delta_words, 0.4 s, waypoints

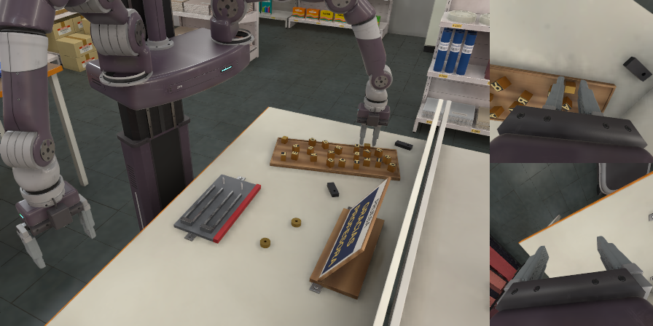R -360 578 567, 0 100 1, 69 -1 73, 94. L 397 713 1161, -1 100 1, 97 1 -24, 29. Base. Camera 751, -1 57 82, 100 2 0

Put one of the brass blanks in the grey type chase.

R right 0 L down 7 tipaway 0 B500500500
